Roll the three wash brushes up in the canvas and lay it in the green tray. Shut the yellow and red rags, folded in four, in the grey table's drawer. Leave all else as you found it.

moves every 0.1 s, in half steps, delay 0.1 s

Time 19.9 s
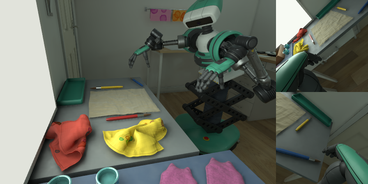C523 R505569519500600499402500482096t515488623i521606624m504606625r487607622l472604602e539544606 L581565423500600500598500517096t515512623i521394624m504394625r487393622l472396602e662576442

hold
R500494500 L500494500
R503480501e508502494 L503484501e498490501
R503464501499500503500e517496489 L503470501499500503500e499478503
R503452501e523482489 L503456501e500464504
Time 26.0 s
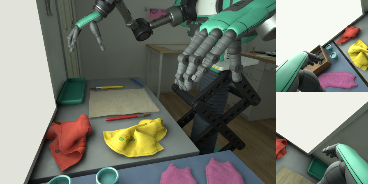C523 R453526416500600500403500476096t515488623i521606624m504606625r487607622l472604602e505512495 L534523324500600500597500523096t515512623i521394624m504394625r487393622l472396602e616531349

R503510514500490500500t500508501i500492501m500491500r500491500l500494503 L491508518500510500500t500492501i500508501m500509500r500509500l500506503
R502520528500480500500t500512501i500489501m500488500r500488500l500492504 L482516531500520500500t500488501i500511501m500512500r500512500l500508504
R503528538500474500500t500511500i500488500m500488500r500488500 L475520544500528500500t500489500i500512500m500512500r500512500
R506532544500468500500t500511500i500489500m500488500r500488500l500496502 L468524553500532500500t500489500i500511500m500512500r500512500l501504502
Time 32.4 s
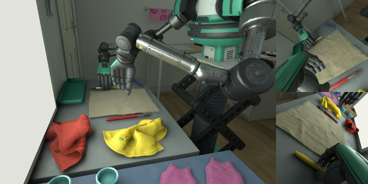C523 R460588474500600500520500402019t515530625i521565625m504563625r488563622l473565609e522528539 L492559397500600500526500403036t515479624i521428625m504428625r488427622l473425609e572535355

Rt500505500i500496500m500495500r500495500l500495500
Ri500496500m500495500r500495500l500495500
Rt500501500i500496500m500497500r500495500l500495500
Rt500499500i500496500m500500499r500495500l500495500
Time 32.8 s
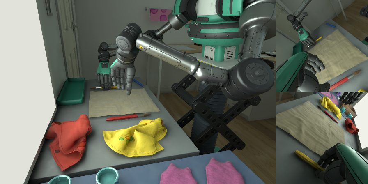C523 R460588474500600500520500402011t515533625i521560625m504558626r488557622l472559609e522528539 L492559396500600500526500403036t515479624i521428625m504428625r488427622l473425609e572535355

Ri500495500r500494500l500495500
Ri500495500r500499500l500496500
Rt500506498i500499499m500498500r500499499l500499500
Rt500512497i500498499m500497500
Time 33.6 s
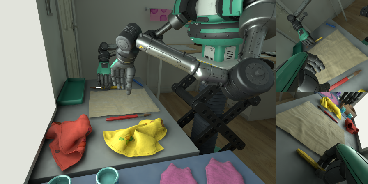C523 R460588474500600500520500402008t516535624i521559626m504557625r487554622l472555609e522528539 L492559397500600500526500403036t515479624i521428625m504428625r488427622l473425609e572535355

hold
hold
R500492500
R500482500
R503468496500502500500
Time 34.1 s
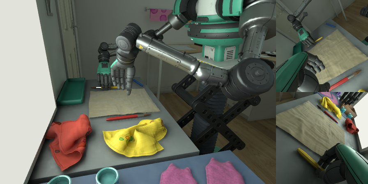C523 R460586474500600500520500402008t516535624i520559625m504557625r487554622l472555609e522528540 L491559397500600500526500403036t515479624i521428625m504428625r488427622l473425609e572535355

R505460493500504500500
R512464488500512500500
R515476481500524500500
R521488474500532500500t499513496
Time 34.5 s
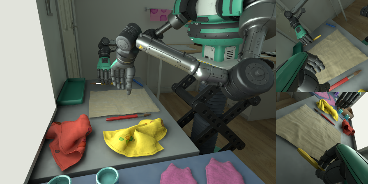C523 R461580471500600500511500401008t516535624i520559625m504557625r487554622l472555609e523527543 L491559396500600500526500403036t515479624i521428625m504428625r488427622l473425609e572535355

R524494471500534500500
R523496469500536500500
R523498469500536500500
R524498471500534500500
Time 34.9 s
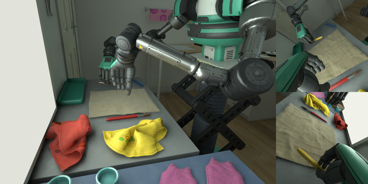C523 R465579466500600500489500401008t515535624i520559625m504557625r487554622l472555609e527528546 L491559397500600500526500403036t515479624i521428625m504428625r488427622l473425609e572535355

R524498471498534501500
R524498468498534501500
R524498468500534500500
R523498469500534500500
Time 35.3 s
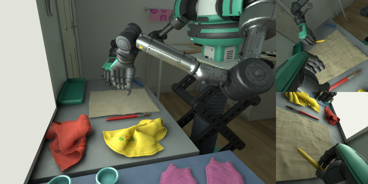C523 R470578459500600500465500406008t515535624i520559625m504557625r487554622l472555609e531530547 L491559397500600500526500403036t515479624i521428625m504428625r488427622l473425609e572535355

R523498469500534500500
R523498469500534500500
R523498469500534500500
R524498471500534500500
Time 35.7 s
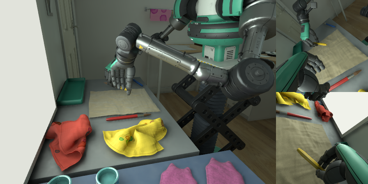C523 R475578453500600500443500418008t515535624i520559625m504557625r487554622l472555609e533535544 L491559397500600500526500403036t515479624i521428625m504428625r488427622l473425609e572535355

R525498470500534500500
R523496469501536502500
R523496469501536502500
R523498469500534500500
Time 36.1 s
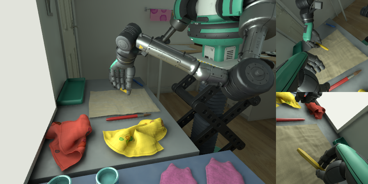C523 R480577446500600500422500437008t515535624i520559625m504557625r487554622l472555609e536541537 L491559397500600500526500403036t515479624i521428625m504428625r488427622l473425609e572535355

R523498469500534500500
R523502469500534500500
R524504468501532502500
R524514468501524502500
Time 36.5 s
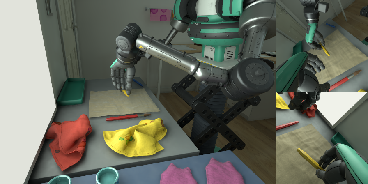C523 R485577440500600499410500456008t515535624i520559625m504557625r487554622l472555609e540547528 L491559397500600500526500403036t515479624i521428625m504428625r488427622l473425609e572535355

R524524468500512500500
R519526475500504500500
R514522482e502504490
R508512489500500500500
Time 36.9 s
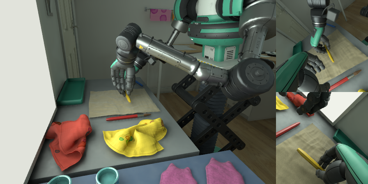C523 R489582434500600500407500463008t515535624i520559625m504557625r487554622l472555609e542549522 L491559396500600500526500403036t515479624i521428625m504428625r488427622l473425609e572535355

hold
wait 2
R501500502
R501504502
R500508500
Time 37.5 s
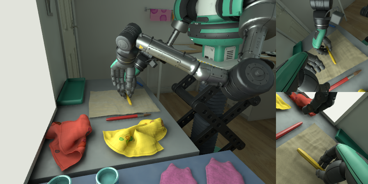C523 R490583433500600500407500463008t515535624i520559625m504557625r487554622l472555609e542549522 L491559396500600500526500403036t515479624i521428625m504428625r488427622l473425609e572535355

R500508500
R500508500
R500508500
R500508500
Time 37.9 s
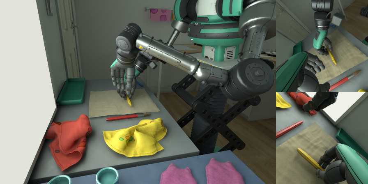C523 R490585433500600500407500463008t515535624i520559625m504557625r487554622l472555609e542549522 L491559396500600500526500403036t515479624i521428625m504428625r488427622l473425609e572535355

R500508500
R500508500
R500508500
R500508500t499512496m501495498
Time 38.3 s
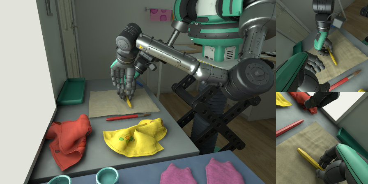C523 R490587433500600500407500463008t515535624i520559625m504557625r487554622l472555609e543549522 L491559396500600500526500403036t515479624i521428625m504428625r488427622l473425609e572535355

R500508500
R500500500t501513496i500493498m500497499
hold
R500500500
